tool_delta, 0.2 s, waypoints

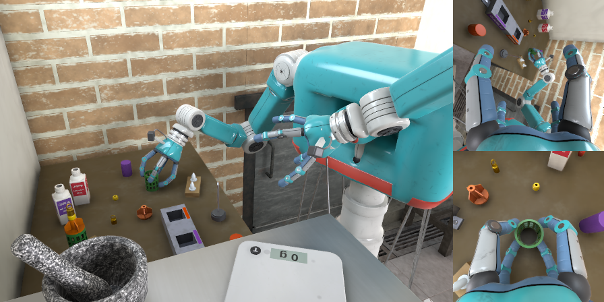R -220 552 887, -52 73 -44, -8 48 88, 43, tips 0 -27 124, 29 0 124, 0 29 123, -29 0 124. L 112 335 649, -75 54 38, -66 -59 -46, 126, tips 0 73 123, 73 0 123, 0 -73 123, -73 0 123. Base. Camera 587, 0 46 89, 100 0 0

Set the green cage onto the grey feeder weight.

R501501500500500499482t500510496i484500494m500486495r515500494 L500500500500499500500 B500500500
